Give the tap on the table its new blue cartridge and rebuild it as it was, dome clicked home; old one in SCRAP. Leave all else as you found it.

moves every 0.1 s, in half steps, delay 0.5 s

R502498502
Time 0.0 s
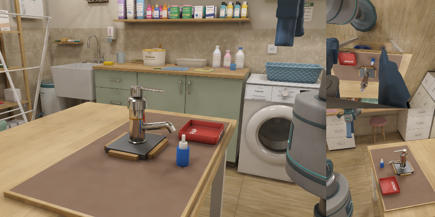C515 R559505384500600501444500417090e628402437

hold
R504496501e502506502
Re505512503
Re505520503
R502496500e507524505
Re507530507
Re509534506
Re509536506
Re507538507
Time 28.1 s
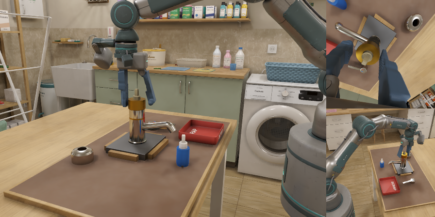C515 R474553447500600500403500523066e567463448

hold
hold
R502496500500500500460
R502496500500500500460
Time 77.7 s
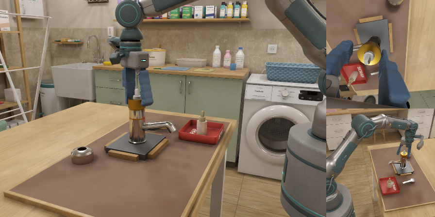C515 R477552450500600501432500573066e569460449

R497496474500398502500
R505494475500396502500
R507496476500396500500
R513498475500398500500
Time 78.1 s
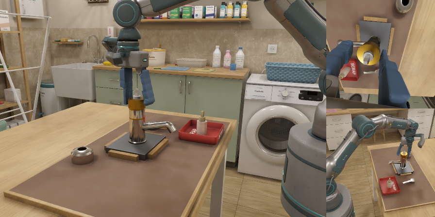C515 R475552449500600500409500541066e567462449

R518498476500398500500
R521496482498396502500
R524496485498396500500
R529496490500398500500
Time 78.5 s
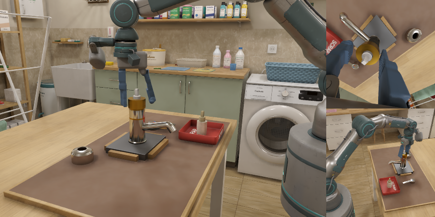C515 R474552444500600500403500476066e567462447

R529496494500398500500
R531496500500396500500
R529498504500396500500
R528498509500398500500
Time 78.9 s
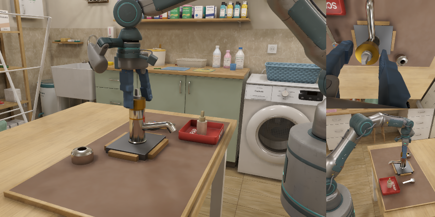C515 R477552439500600500447500415066e569460444

R525496515500398500500
R522496520500396500500
R519498523500396500500
R515498524500398500500
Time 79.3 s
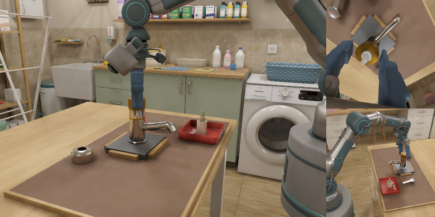C515 R483552438500600500521500402066e573456444

R511498526500398500500
R505496527500396500500
R499496527502396500500
R494496524502402500500
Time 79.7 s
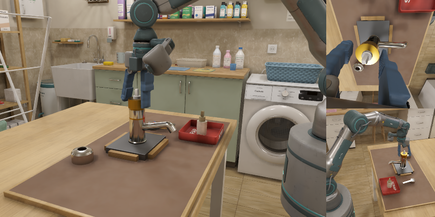C515 R488552441500600500583500444066e577453445

R490498520500412500500
R491498514500428502500
R493498505500450502500
R496496501502472502500
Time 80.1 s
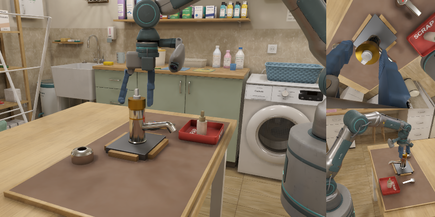C515 R489552447500600499598500517066e578452448

R500496500500488500500
R502496502500498500500
hold
hold
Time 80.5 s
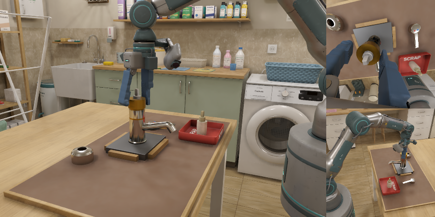C515 R486552450500600500569500572066e576454449

R504498499500500500460
R504498499500500500460
R502498500500500500460
R502496502500500500460
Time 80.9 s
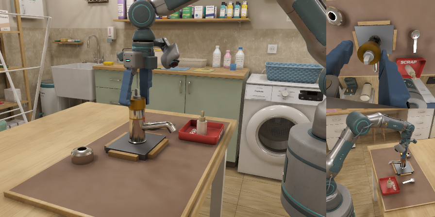C515 R486552451500600500565500576066e576454449

R502496502500500500490
R502496502500500500490
R504496499500512500490
R507496495500530500500
R510498490500556500500
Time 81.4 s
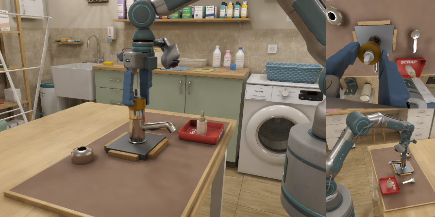C515 R486552451500600500565500576052e576454449

R511498484500582500500
R510498480500598500500
R508498478500602500500
R504498479498602500500
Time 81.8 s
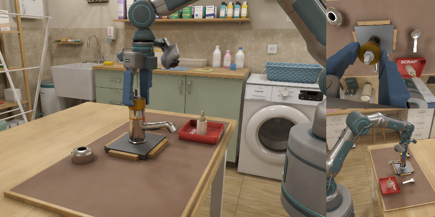C515 R486552450500600500567500574052e576454449

R500498478498602500500
R496498478498604500500
R492498481498604500500
R489498484498604500500
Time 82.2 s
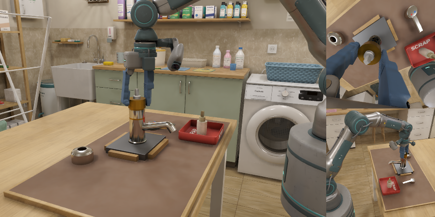C515 R488552447500600500596500527052e577453448

R485498487498604500500
R484498491498602500500
R483498495498602500500
R482498500498604500500
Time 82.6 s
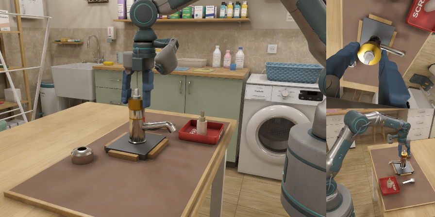C515 R487552442500600501588500453052e577453446

R482498502498604500500
R483498507498604500500
R484498511498604500500
R487498515498604500500
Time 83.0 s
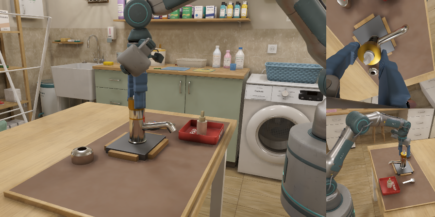C515 R483552439500600501531500405052e574456444

R491498516500604500500
R494498520500604502500
R498498521500604502500
R502498522500604500500
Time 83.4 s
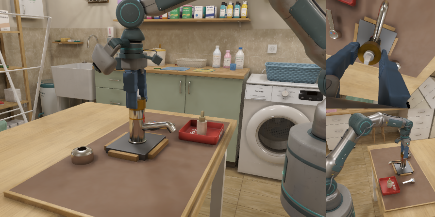C515 R478552440501600500456500410052e570459445

R506498521500604500500
R510498518500598500500
R511498516500590500500
R513498512500572500500
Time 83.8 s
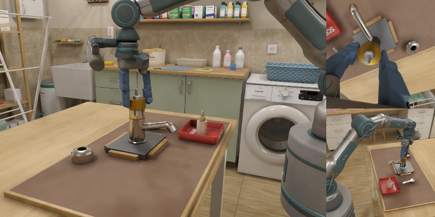C515 R475552444500600500406500466052e568462446

R509498506500550500500
R507498503500530500500
hold
hold
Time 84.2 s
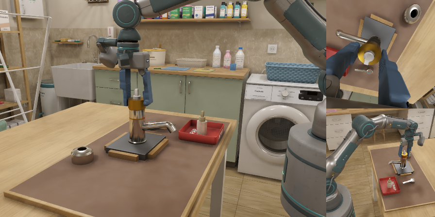C515 R476552449500600500412500547052e568461449

hold
R502498498500500500514
hold
hold
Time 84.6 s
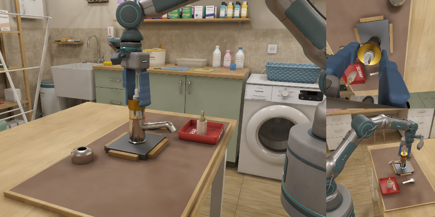C515 R477552451500600500431500572052e569460449

hold
hold
hold
R502496500500488500500
R496494499500468500500
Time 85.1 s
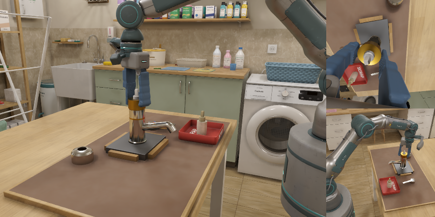C515 R477552451500600500432500573059e569460449

R491494494500444500500
R489498484500420500500
R491500477500404502500
R497496474500398502500
R503494475500396502500
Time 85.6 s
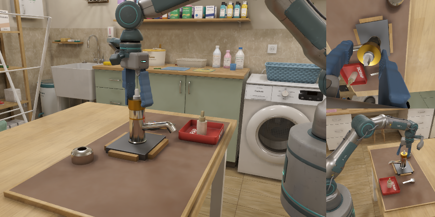C515 R477553450500600500430500571066e569460449

R509496474500396500500
R513498475500396500500
R516498478498398500500
R521496484498398500500
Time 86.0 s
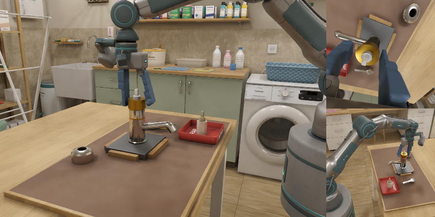C515 R474553447500600500403500524066e567463448

R526496485500396500500
R528496488500396502500
R529496494500398500500
R529498500500398500500
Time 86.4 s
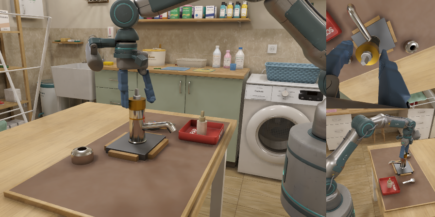C515 R475552441500600501414501449066e567462445

R529498504500396500500
R529496511500396500500
R525496515500398500500
R522498518500398500500
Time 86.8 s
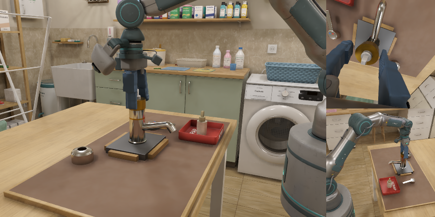C515 R479552438500600500473500404066e571458444

R518498521500396500500
R515496524500396500500
R511498526502398500500
R505496527502398500500
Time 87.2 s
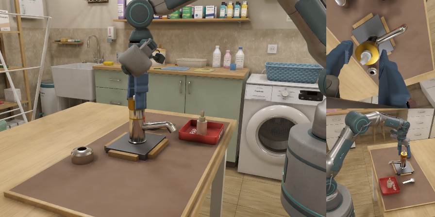C515 R485552439500600500548500412066e575455444

R499496527500396500500
R494496524500402500500
R492498520502412500500
R491498514502428500500
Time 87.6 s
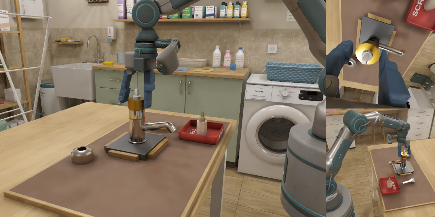C515 R489552444500600500598500479066e578452447

R491498508500450500500
R496496503500472502500
R502496500500488502500
hold
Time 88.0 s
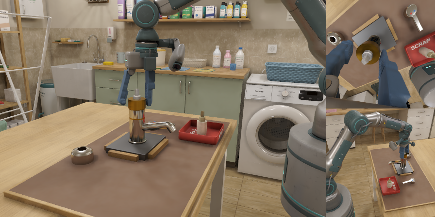C515 R488552449500600500590500543066e577453449

hold
R502498502
hold
R502498502500500500460
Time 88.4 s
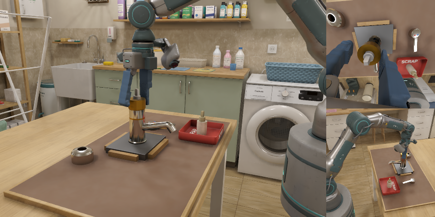C515 R486552451500600500566500575066e576454449

R502496500500500500460
R502496500500500500460
R504498499500500500460
R504498501500500500490
R504498501500500500490
R504498499500504500490
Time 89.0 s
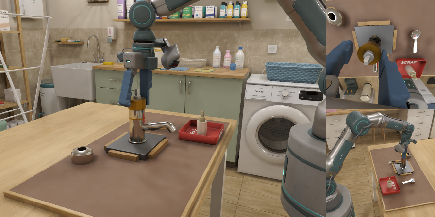C515 R486552451500600500565500576066e576454449

R505498497500520500500
R509498492500542500500
R512498487500570500500
R513498481500590500500
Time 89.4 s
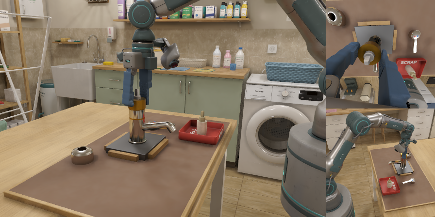C515 R486552451500600500565500576051e576454449

R510498478500600500500
R506498476500602500500
R502498477500602500500
R498498478498602500500
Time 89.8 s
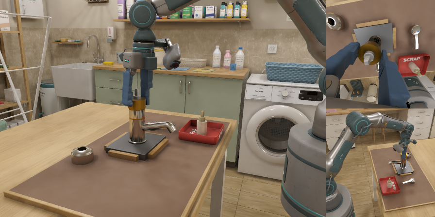C515 R486552450500600500576500565051e576454449

R492498479498604500500
R490498482498604500500
R487498484498602500500
R483498487498602500500
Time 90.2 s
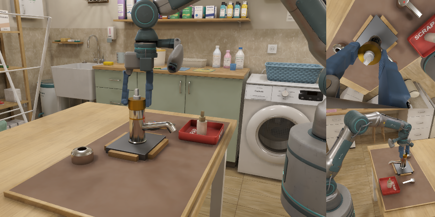C515 R488552446500600500600500499051e577453447

R482498491498604500500
R481498496498604500500
R480498500498604500500
R480498504498602500500
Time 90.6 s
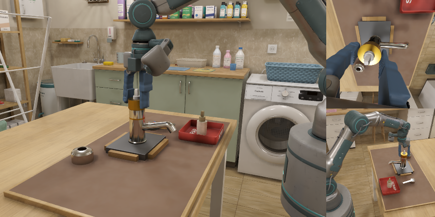C515 R486552441500600501571500430051e576454445

R484498509498602500500
R484498513498604500500
R487498517498604500500
R491498518498604500500
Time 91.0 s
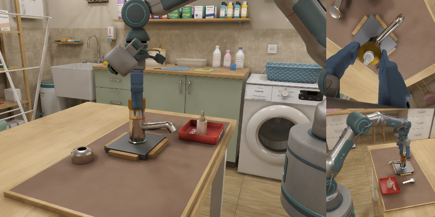C515 R481552439500600501502501400051e572457444

R494498522498604500500
R498498521498604502500
R502498522500602502500
R506498521500600502500
